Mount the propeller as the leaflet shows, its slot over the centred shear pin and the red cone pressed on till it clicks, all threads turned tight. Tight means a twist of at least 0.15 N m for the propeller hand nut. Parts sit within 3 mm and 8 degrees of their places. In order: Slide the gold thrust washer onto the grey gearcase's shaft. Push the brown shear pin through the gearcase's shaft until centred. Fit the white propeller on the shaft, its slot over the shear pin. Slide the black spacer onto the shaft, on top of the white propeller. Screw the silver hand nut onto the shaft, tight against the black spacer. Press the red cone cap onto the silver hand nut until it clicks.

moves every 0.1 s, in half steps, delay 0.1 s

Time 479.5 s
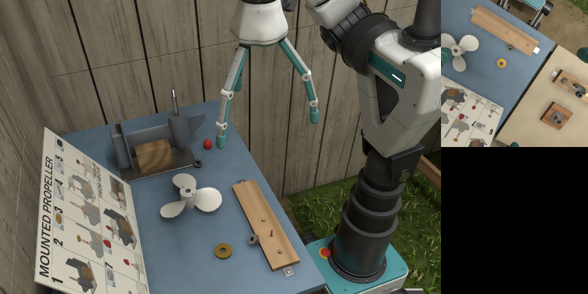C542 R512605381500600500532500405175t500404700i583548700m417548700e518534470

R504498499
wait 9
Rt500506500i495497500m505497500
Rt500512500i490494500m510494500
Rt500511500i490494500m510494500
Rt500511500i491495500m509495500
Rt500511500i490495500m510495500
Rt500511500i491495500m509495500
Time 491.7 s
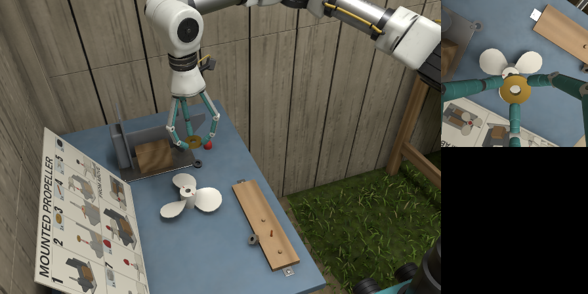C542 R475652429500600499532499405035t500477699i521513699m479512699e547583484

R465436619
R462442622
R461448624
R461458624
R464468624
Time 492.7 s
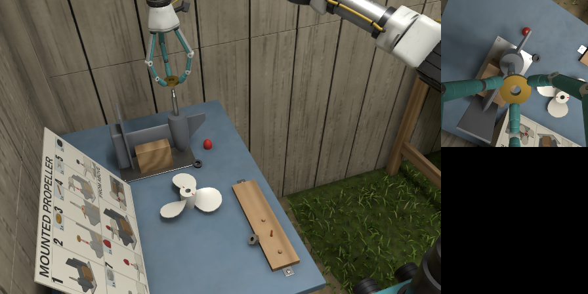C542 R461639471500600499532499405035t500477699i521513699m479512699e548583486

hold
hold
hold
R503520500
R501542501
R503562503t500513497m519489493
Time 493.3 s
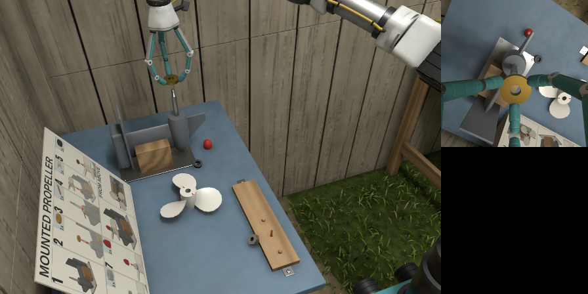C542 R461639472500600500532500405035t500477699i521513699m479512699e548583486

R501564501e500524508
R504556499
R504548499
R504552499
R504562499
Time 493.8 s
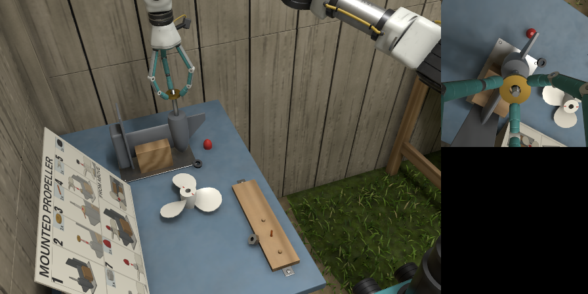C542 R460651472500600500532500405035t500477699i521513699m479512699e549587489

R504570499
R504568499
R504554499
R504538499t500510497i485491495m514492495
R504520499t500503499i495497499m505497499
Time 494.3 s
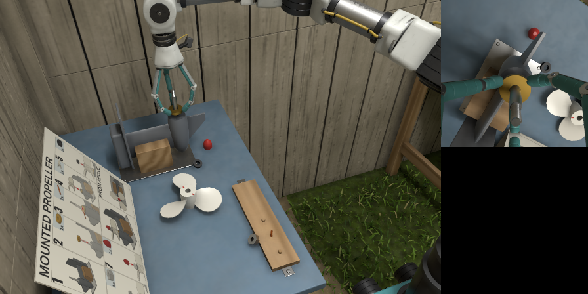C542 R461665472500600500532500405035t500477699i521513699m479512699e549592490

Rt500499500i500501500m499500500
Rt500499500i501501500m499501500
Rt500499500i501501500m499501500
Rt500498500i502501500m498501500
Rt500495500i505503500m496502500
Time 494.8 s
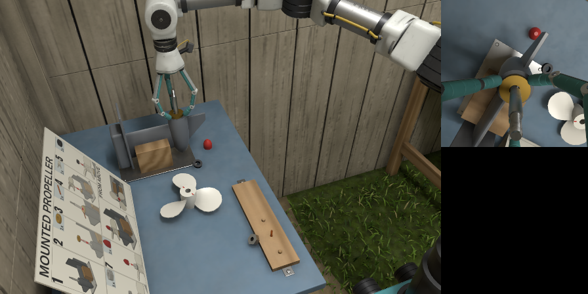C542 R461668472500600500532500405040t500474699i523513699m477514699e549593491

Rt500495500i505503500m496502500
Ri503502500
hold
hold
Rt500499500
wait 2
R503474497
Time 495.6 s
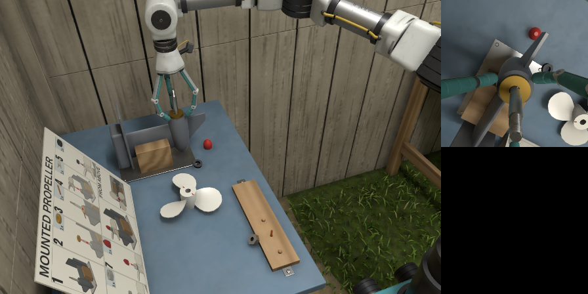C542 R461668472500600500532500405051t500468699i528516699m473516699e549593491

R503448497
R503412497
R506388497t500502500i498499500m502499500
R507380496500498500500t500508500i494496500m507496500
R510386490500494500500t500511500i490494500m510494500e494456477
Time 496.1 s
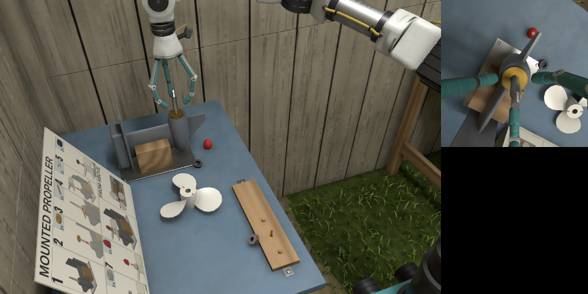C542 R461652472500600500532500405044t500471699i525515699m475514699e549588489

R522408471500490500500t500511500i491494500m510494500
R539430449500484500500t500510500i491495500m508495500
R560460421501476499500t500504499i495498499m505497499
R574484401501468499500t500500501i500500501m501500500
R582508390500460500500t500499500i500500501m501500500
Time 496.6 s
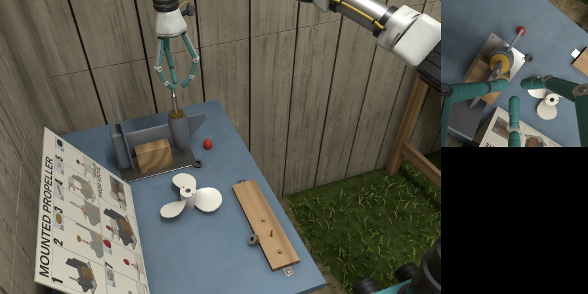C542 R468639461500600500544500410019t500484699i514508699m487507699e552583490

R583524386500454500500t500506499i493496498m507496498
R582538387500446500500t500502500i498499500m501499501e512514517
R582548390499438499500t500503499i496497498m503498499e506514511
R578554394499434499500t500498501i502501501m497502501e502514507
R575560400499430499500e496516501
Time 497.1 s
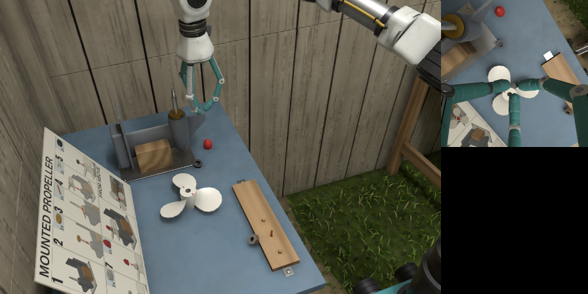C542 R483646441499600501571501430010t500487698i510506698m490505698e555584493

R571562404499430499500
R569566406499430499500
R568568407499430499500
R569570406499430499500
R571574404499432499500
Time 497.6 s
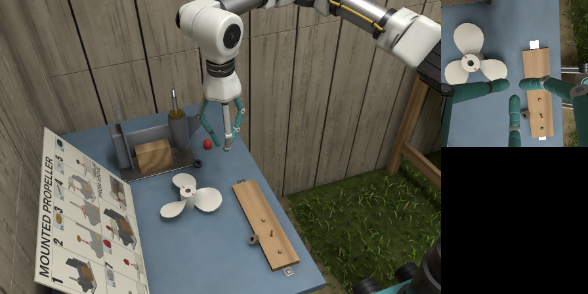C542 R498661420500600501597500477015t500485700i512507699m488507699e552587491

R571578404499436499500e467510468
R572580403499442499500e463506461
R574582404499450501500
R572580403499456501500
R572576406497464500500
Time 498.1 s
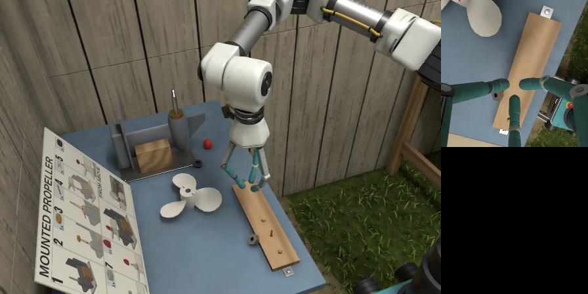C542 R511676403500600501599500514015t500485700i512507699m488507699e545588485

R564562414499472499500
R553548429499480499500e465504450
R536528454e478502465
R519514477499494501500
hold
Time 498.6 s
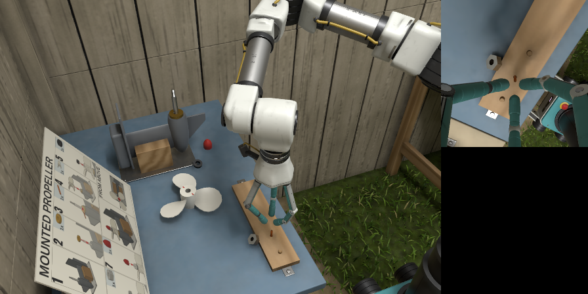C542 R522687388500600500595500530015t500485700i512507699m488507699e537589472

hold
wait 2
R501496499
R501506499
R503526500501498499500
R504544501
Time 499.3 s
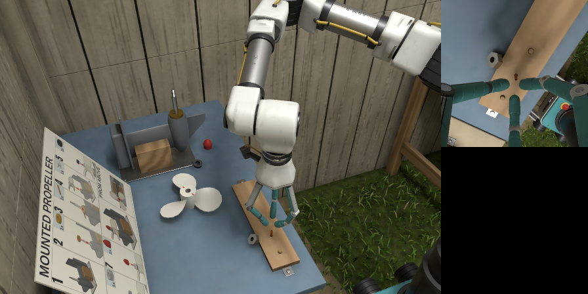C542 R522689388500600500595500531015t500485700i512507699m488507699e536590472

R504554501
R503550500t500505500i496498500m503498500
R503540500
R503528500t500505500i496498500m504498500
R503514500t500505500i496498500m504498500
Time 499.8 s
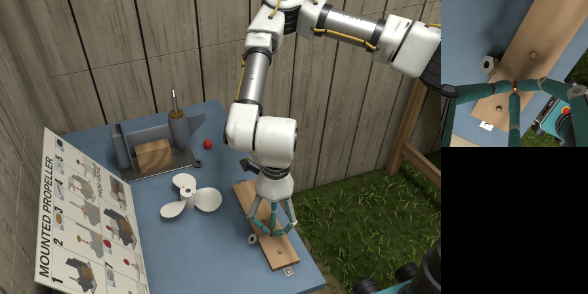C542 R523698388501600500595499532008t500490700i509505699m491506699e535594470

Rt500505500i496498500m504498500
Rt500505500i496498500m504498500
Rt500503498i496498498m504497498
Rt500506497i491494496m509494496
Rt500508496i489493494m511493494
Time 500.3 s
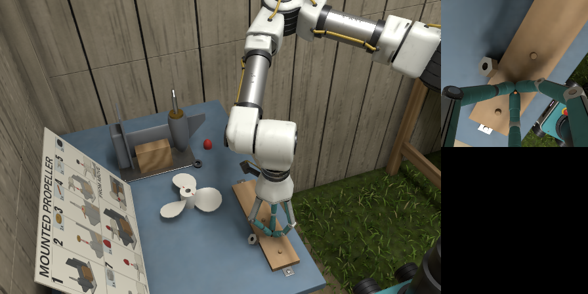C542 R523699388500600500595499532001t500494699i506504699m493504699e534595470

Ri489494495m511494495
R501496499
R501484499i490495496
R501472499
R503464500496500504500
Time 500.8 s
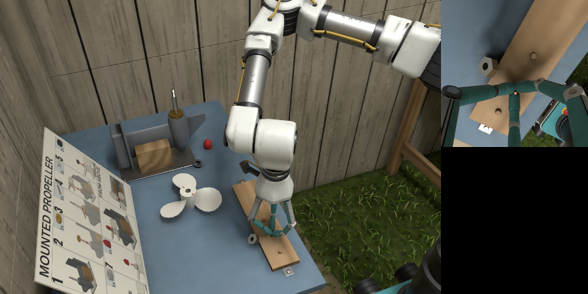C542 R522698388500600500595500532000t500495699i506503699m493504699e535594471

R501462504493498510500
R493458518486496520500
R482452536481496529500
R468446558476498533500e591510622
R454442578475502537500i489496496e612524634
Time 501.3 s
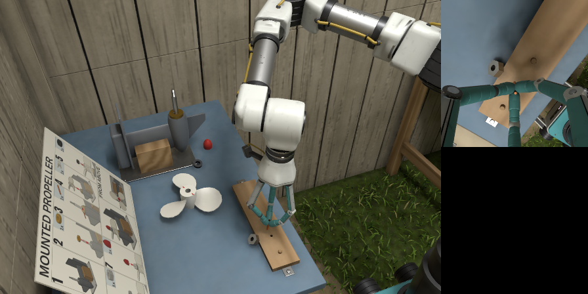C542 R520690391489599492594513533000t500495699i506503699m493504699e540593479

R446442596477506539500e632542640
R442446606477510539500e643562631
R442448611481512537500
R441452615484516537500
R447456618485516536500t500506498m512495495
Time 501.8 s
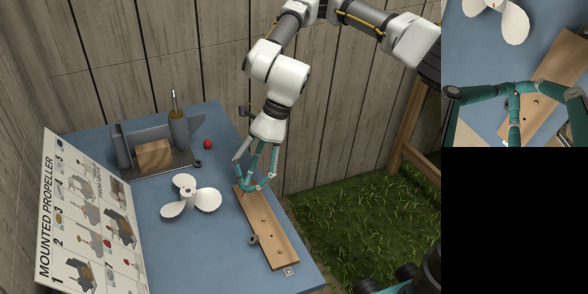C542 R506679410464590477588541524000t500495699i506504699m493504699e565601506

R447458621486518537500
R452462624488518538500e651598549
R458464626489520540500
R464470626491520541500
R466472626492520543500e640588508
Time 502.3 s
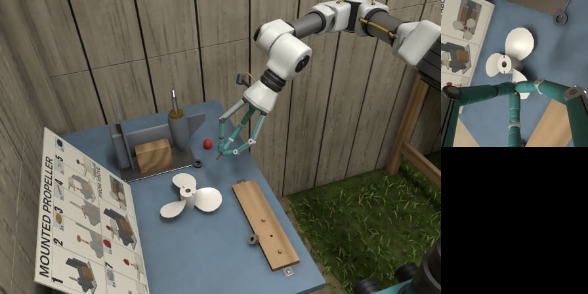C542 R493670438437573475574567506000t500495699i506504699m493504699e600623520

R472478626494520544500e639582498
R478482623495518545500e634578488
R482488616496516547500e623570480
R486494606501512548500e613562476
R486502592502508549500
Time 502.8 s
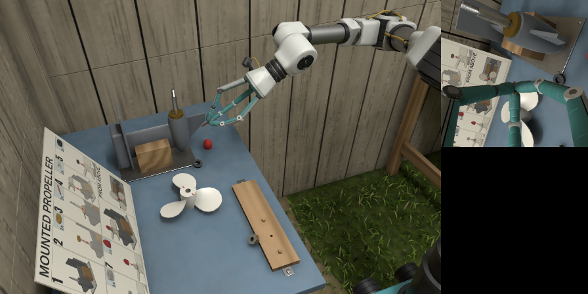C542 R485665463415549481550586496000t500495699i506504699m493504699e626638518

R488508578502502549500
R485512564502496549500
R481514551504492548500
R475516537505488547500
R469518523505484544500
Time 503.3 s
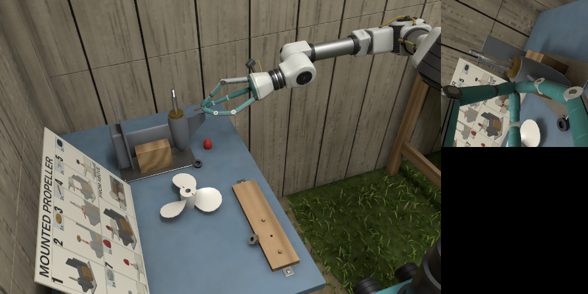C542 R480666476404519479519598498000t500495699i506504699m493504699e634635518

R470516507502482538500i488496495m512495495
R472512498502482530500
R483504495500488520500
hold
hold
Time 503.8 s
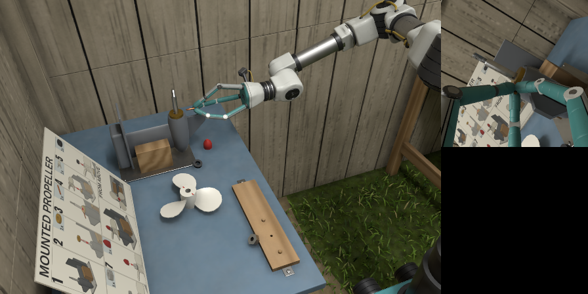C542 R475668477405500469500600500000t500495699i505504699m493504699e622626521

hold
hold
hold
R493494496501498496500
R482492493503498491500
R474490492504496490500
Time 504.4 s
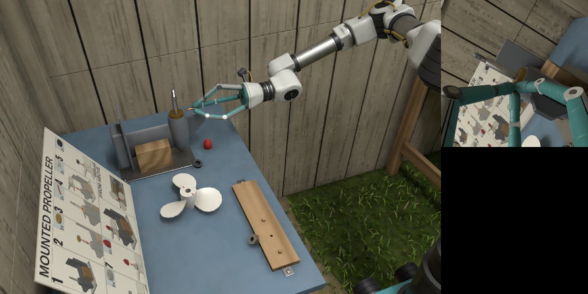C542 R474667476405502469501600501000t500495699i505504699m493504699e620625521

R474492489503498491500
R479494490
R483496492
R484498493
R486498495t500505499i488495495m513495495
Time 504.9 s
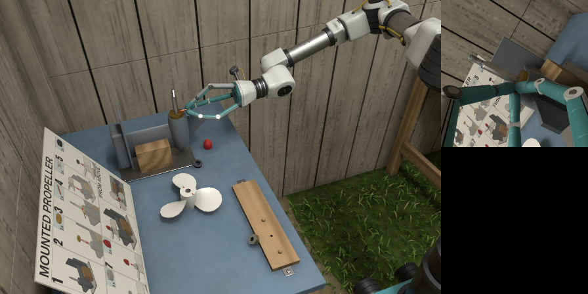C542 R470667475405506468505600502000t500495699i506504699m494504699e615622522

hold
R490494493
hold
hold
hold
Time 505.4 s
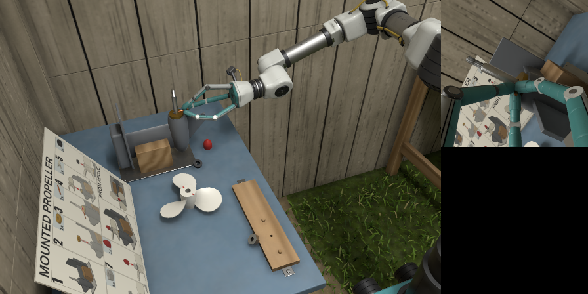C542 R468667475406506468505600502000t500495699i506503698m494505699e613623522

R503496497
Rt500502499i494499498m506497498
Rt500499500i499500500m500500501
Ri501500500m499500500
Rt500499500i501501500m499501500
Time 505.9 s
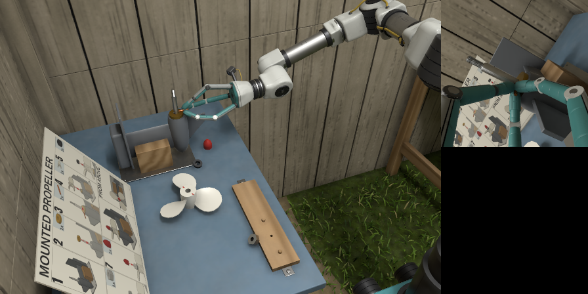C542 R468667474405506468505600502002t500494699i507503699m492505700e614623522

Rt500498500i502501500m499501499
Rt500497500i502502500m498502500
Rt500494500i504503500m496502500
Ri502502500m497501500
Rm499500500
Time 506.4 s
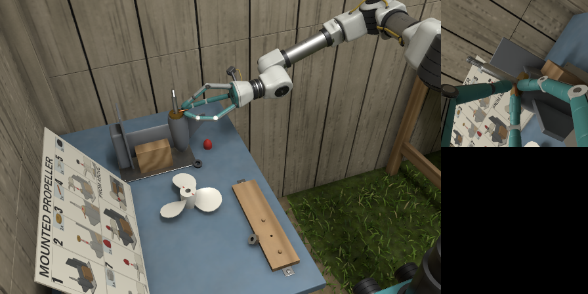C542 R468667474405506468505600502013t500487699i511506699m489507699e613623522

hold
R507498498i501500500
R516498501
R524496504
R530496507
R527494510
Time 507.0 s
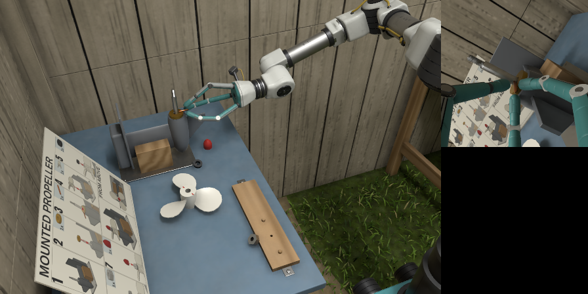C542 R470667475405506468505600502013t500487699i512506699m489507699e615622522

R520492514
R510488515
R502486513
R493486507
R486490500
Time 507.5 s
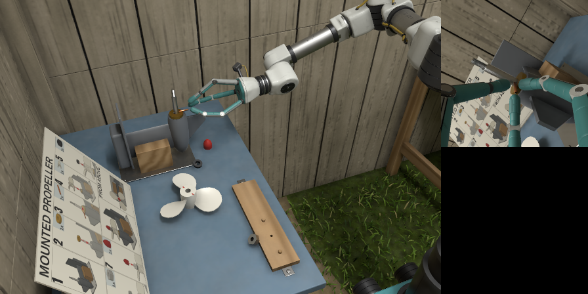C542 R472666478406506468505600502014t500487699i512506699m489507699e618619522

R482494496
R479496493
R482496493e477506497
R486496492
R491496494
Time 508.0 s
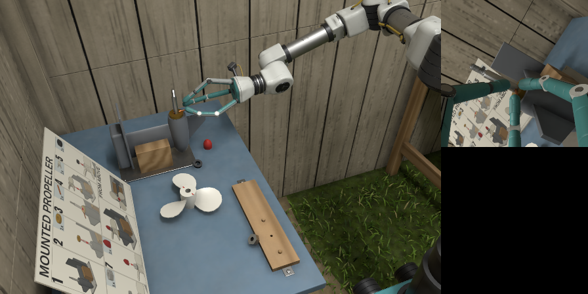C542 R468665477406505468505600502014t500487699i512506699m489507699e614620522

hold
hold
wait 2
R500498497
hold
R499496496
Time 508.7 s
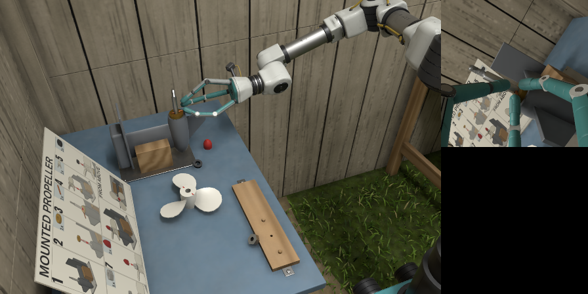C542 R467665477405506468505600502013t500487699i512506699m489507699e614620522

R499496496
hold
hold
R508498500
R518496504
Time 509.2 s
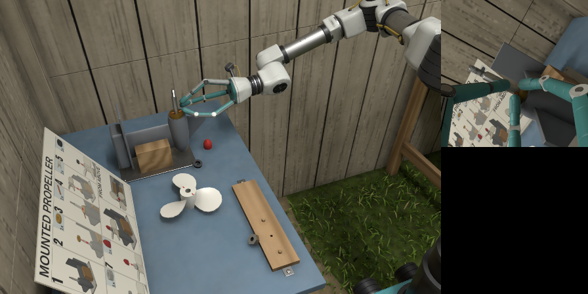C542 R467665477405506468505600502014t500487699i512506699m489507699e613621522

R531496508
R538496509
R533498507
hold
hold
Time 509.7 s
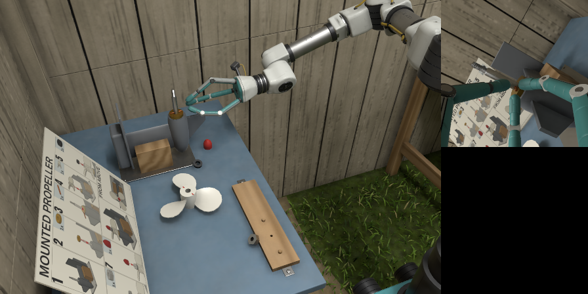C542 R472665478405506468505600502014t500487699i512506699m489507699e618619522

hold
hold
R508490500500504494500t500494500i505503500m494503500
R516482498501508487500t500488500i510506500m490505500
R525472497504514479500t500484500i513508500m486507500
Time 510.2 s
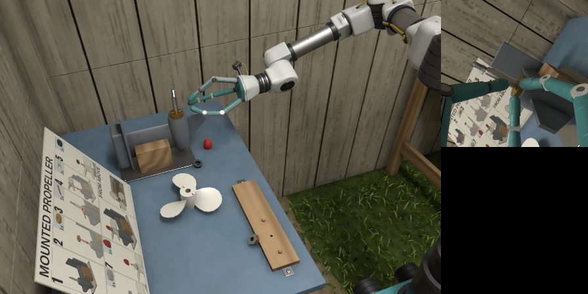C542 R473665479405508469508600502026t500480699i517509699m483510699e620619522

R531464491504518470500t500486500i513508500m487507500
R532462481502520463500e551532494
R529462467501520459500e535548492
R522468452501518456500t500499500e499544496
R515476439499516455500
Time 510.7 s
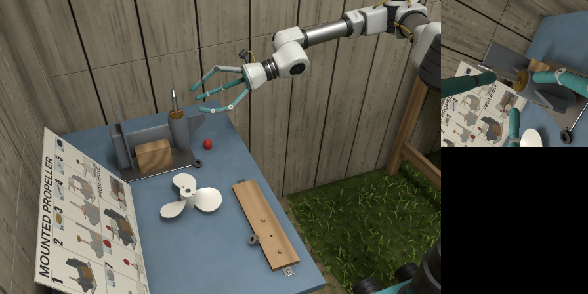C542 R478660477406529481529596501055t500466700i530517699m470517699e629624521

R503486425498512453500
R496494412496512452500
R489502403495510451500
R482510396495510451500
R477518391496508452500
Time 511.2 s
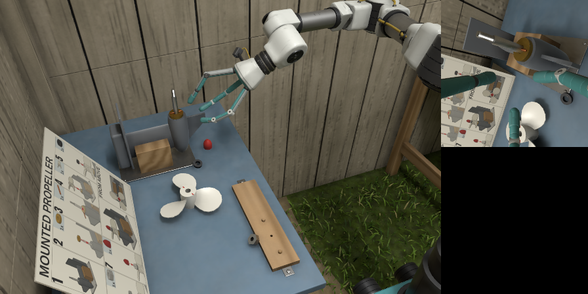C542 R478661459421560488561579495056t500466700i530517699m470517699e607620521

R474526389496508452500
R472532389498508453500
R470536393498508453500
R472538400498508453500e350444430
R473538410501510453500e362450419
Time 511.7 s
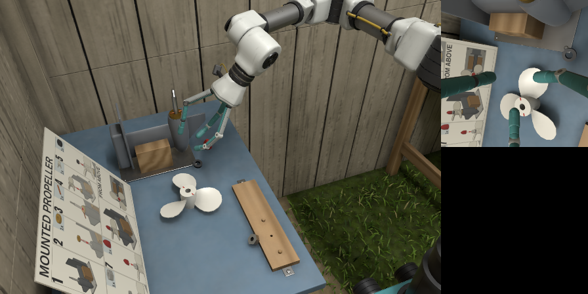C542 R474669438445583490583554490056t500466700i530517699m470517699e573608511

R475538420502510455500e373456413
R475538428502512455500e384466410
R478540440504512453500e395474407
R479538449504512453500
R485536461505514455500
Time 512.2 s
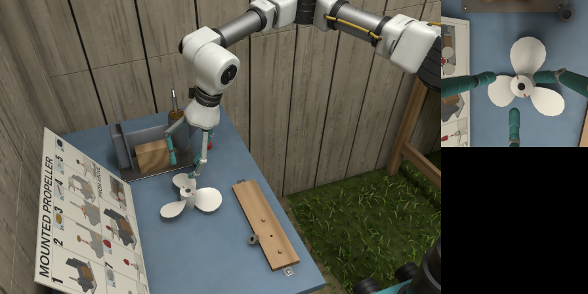C542 R470679424474597496595525483056t500466700i530517699m470517699e549600492

R488532469505514457500
R490526479504512465500
R493518487504510470500
hold
hold
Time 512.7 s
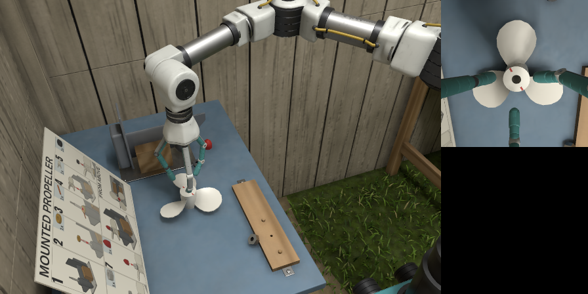C542 R469685420499600500597501476056t500466700i530517699m470517699e538601478

hold
R504498499
hold
hold
hold
R503516500
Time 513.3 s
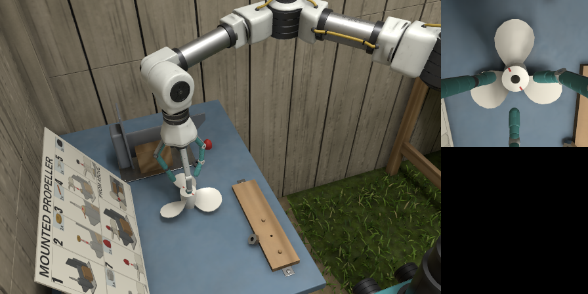C542 R470685420500600500597500475056t500466700i530517699m470517699e538601477

R504536501
R504552501501500499500
R503554500t500503500i498499500m502499500
R503546500t500505500i496498500m504498500
R503534500t500505500m504498500
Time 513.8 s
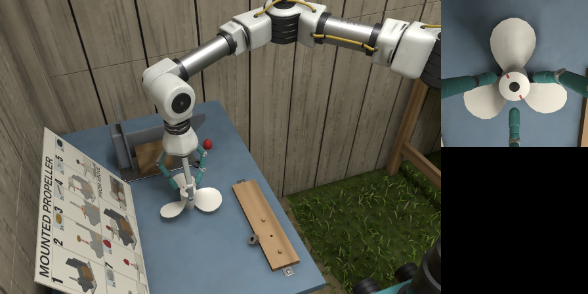C542 R470693420501600500597500475053t500468700i529517699m471516699e537604477

R503520500t500505500i496498500m504498500
Rt500505500i496498500m504498500
Rt500505500i496498500m504498500
Rt500499500i497498500m499500500
Rt500502500i500499500m501499500
Rt500513496i486492496m515491495
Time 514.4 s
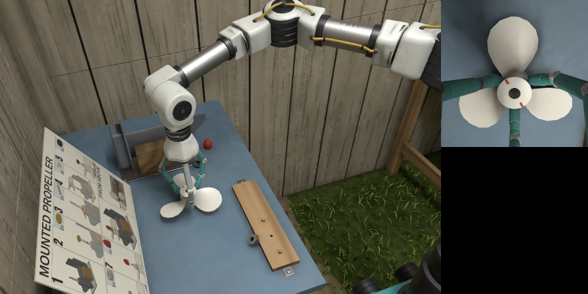C542 R470697420500600500597500475042t500473700i523513699m475514700e537606477

Rt500525492i473484490m529483489
Rt500532488i463479483m538478483
R501484499t500530489
R503466500500498500500m538477483
R501436504499492501500t500527491i463480484m538476483
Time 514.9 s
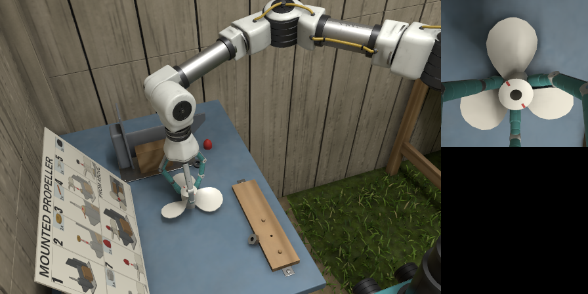C542 R470696420501600500597500475037t500477698i522512699m477514699e537605477

R500404511499484501500
R500380523500476500500
R498364534500466500500
R496360544500456500500e516456515
R494362552500448500500e517454514
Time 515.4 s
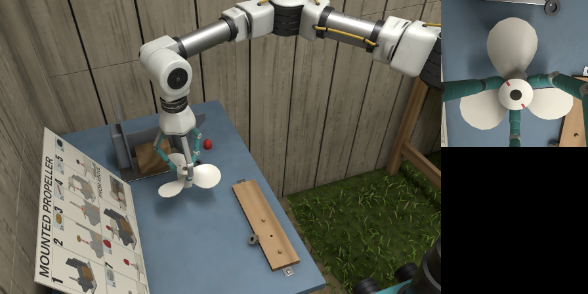C542 R469676424500600500599500490037t500477698i522512699m477514699e539600479

R494366558501440501500i462481484
R492370562501434501500
R493374571501430501500
R490380579501430499500
R489388589501432499500
